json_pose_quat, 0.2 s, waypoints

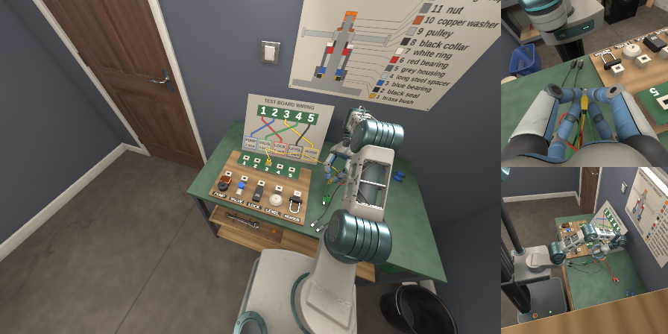R 510 -9 112, -76 14 -63, 62 45 -64, 20, tips 0 -18 158, 19 0 157, 0 20 158, -20 0 158. Base. Head 20 52. Camera 11 188 706, 58 21 -79, 33 -94 0
{"arm": {"position": [0.510, -0.009, 0.112], "rotation": [0.395, -0.496, -0.755, 0.167], "gripper": 0.020, "thumb": [0.000, -0.018, 0.158], "index": [0.019, 0.000, 0.157], "middle": [0.000, 0.020, 0.158], "ring": [-0.020, 0.000, 0.158]}, "base": [0.000, 0.000, 0.000], "head": [0.341, 0.909]}

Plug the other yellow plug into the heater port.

{"arm": {"position": [0.507, 0.018, 0.125], "rotation": [0.332, -0.555, -0.730, 0.220], "gripper": 0.005, "thumb": [0.000, -0.019, 0.158], "index": [0.019, 0.000, 0.158], "middle": [0.000, 0.011, 0.154], "ring": [-0.014, 0.000, 0.156]}, "base": [0.000, 0.000, 0.001]}
